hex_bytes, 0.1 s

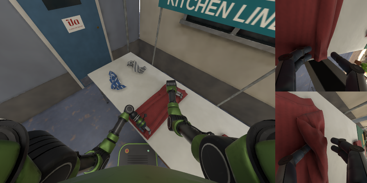R 417 809 498, 74 65 -19, 49 -70 -51, 51, tips 0 -34 146, 12 33 147, -12 34 146. L 71 812 165, 42 82 -39, 66 -57 -49, 50, tips 0 34 145, 12 -33 147, -12 -33 147. Base. Head 0 55. Camera 1632, 0 82 57, 100 0 0

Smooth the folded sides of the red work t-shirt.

80080080080080080098D8008008008008008008008008007F77FF7EE800800800994800800800800800800800800800800800800800800
